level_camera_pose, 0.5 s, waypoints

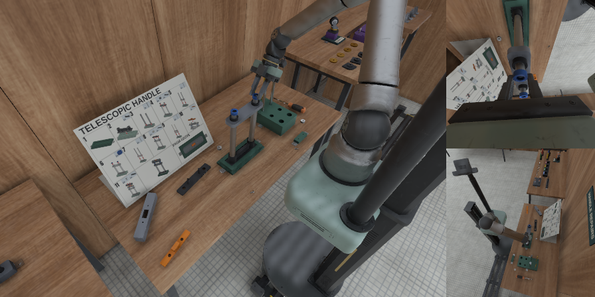R 132 633 865, -37 85 -38, 72 0 -69, 27. Base. Camera 1633, 0 74 67, 100 0 0
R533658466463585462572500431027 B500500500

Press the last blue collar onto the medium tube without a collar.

R533661466463585462572500431000
